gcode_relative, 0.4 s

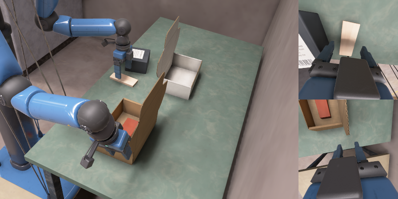R 564 -229 190, 17 34 -92, 98 -2 18, 40. L 327 296 57, 6 -2 -100, -8 -100 1, 85. Base. Camera 777 -708 888, -21 71 -67, 92 37 9

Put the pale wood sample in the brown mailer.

T2 G91 G1 X2.5 Y-0.5 Z-39.0 A0.0 B0.1 C-0.5 S85.0
